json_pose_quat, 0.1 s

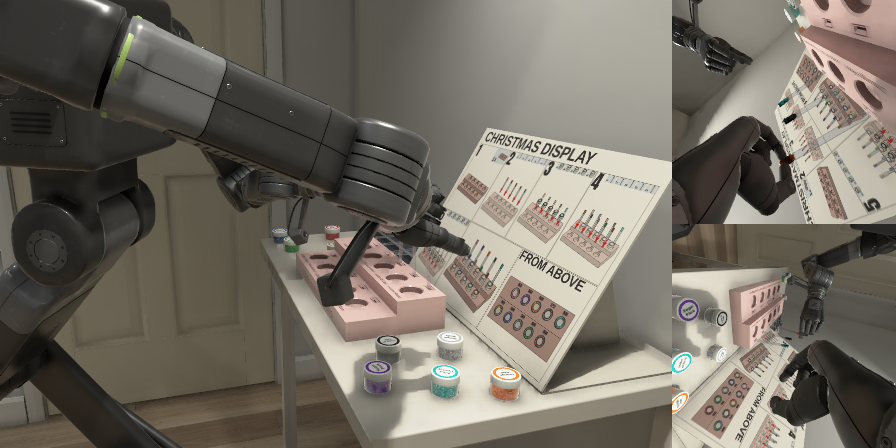R 533 -218 178, 71 50 -50, -58 82 0, 12, tips 15 28 124, 15 66 126, 6 44 74, -10 41 65, -22 39 59. L 488 65 179, 93 36 0, -36 93 -5, 0, tips 18 -35 106, 19 -56 108, 7 -45 62, -10 -42 56, -22 -42 51. Base. Camera 488 -840 367, -13 96 -26, 99 13 0
{"right": {"position": [0.533, -0.218, 0.178], "rotation": [0.477, -0.262, 0.825, 0.152], "gripper": 0.012, "thumb": [0.015, 0.028, 0.124], "index": [0.015, 0.066, 0.126], "middle": [0.006, 0.044, 0.074], "ring": [-0.010, 0.041, 0.065], "little": [-0.022, 0.039, 0.059]}, "left": {"position": [0.488, 0.065, 0.179], "rotation": [0.699, -0.145, 0.692, 0.111], "gripper": 0.000, "thumb": [0.018, -0.035, 0.106], "index": [0.019, -0.056, 0.108], "middle": [0.007, -0.045, 0.062], "ring": [-0.010, -0.042, 0.056], "little": [-0.022, -0.042, 0.051]}, "base": [0.000, 0.000, 0.000]}

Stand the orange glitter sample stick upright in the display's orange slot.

{"right": {"position": [0.533, -0.217, 0.178], "rotation": [0.476, -0.262, 0.825, 0.152], "index": [0.015, 0.066, 0.125], "middle": [0.006, 0.044, 0.075], "ring": [-0.010, 0.041, 0.066], "little": [-0.021, 0.039, 0.059]}, "left": {"position": [0.488, 0.065, 0.174], "gripper": 0.001, "thumb": [0.018, -0.040, 0.103], "index": [0.020, -0.050, 0.105], "little": [-0.021, -0.041, 0.051]}}
